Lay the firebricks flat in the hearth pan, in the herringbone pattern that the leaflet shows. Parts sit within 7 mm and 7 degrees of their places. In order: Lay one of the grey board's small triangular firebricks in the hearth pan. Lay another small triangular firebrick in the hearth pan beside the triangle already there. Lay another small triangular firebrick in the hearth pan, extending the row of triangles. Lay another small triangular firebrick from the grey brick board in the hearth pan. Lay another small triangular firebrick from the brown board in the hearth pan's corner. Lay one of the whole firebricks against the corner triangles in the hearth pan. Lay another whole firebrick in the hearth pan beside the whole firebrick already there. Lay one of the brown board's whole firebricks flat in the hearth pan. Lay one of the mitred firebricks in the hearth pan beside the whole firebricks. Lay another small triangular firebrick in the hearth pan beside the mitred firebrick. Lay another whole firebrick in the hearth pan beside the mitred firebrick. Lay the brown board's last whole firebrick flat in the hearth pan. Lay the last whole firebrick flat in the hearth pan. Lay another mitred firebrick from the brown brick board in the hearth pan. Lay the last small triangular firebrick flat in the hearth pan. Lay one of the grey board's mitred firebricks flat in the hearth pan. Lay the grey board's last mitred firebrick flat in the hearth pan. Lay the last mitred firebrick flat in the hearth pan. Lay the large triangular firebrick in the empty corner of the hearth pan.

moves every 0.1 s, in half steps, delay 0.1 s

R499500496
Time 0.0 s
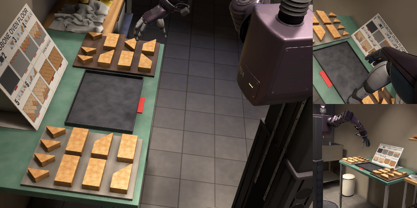C541 R513699567500600500403500475081t513490603i518589604m503590605r489590602l476588586e592623586

hold
Ri501500500r500491501l500498501
Rm501500500r500464495l502480506
Ri502500500m502500500r502447473l505455497
Rr502458456l506449473
Rr502481463l503469461
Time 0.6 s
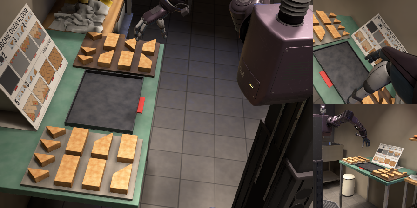C541 R513699567500600500403500475081t513490603i519589604m505590605r490542586l480552589e592623586

Rl501491472
Rl500500487
Rr500501496l501500495
R500504498r500501497
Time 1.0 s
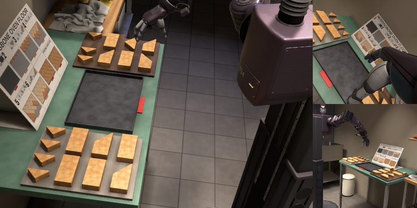C541 R513699567500600500403500475081t513489603i520589604m505590605r491533558l482532552e592623586

R500514498e498514500
R497528496e498530500
R497542496e500546500
R497554496e498552500
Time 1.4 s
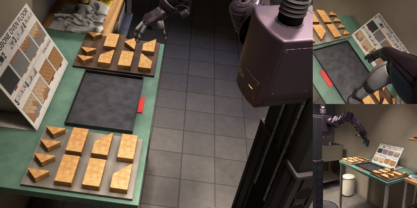C541 R513702567500600500403500475081t513489603i520589604m505590605r492534556l482532550e592628586

R499564496e494556503
R499558496e494550503
R499546496e498544500
R500542498e500544500
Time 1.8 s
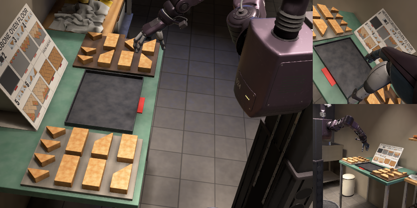C541 R513713567500600500403500475081t513489603i520589604m505590605r492534556l482532550e591637586

R499542496e500544500
R500544498e498544500
R497542496e498542500
R500542498e500544500
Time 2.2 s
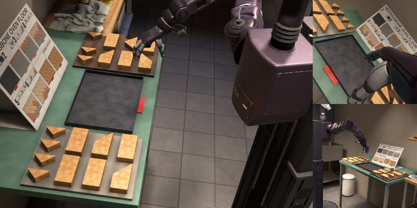C541 R513721567500600500403500475081t513489603i520589604m505590605r492534556l482532550e591645586

R499542496e500544500
R499544496e500544500
R499546496e498548500
R497542496e500544500
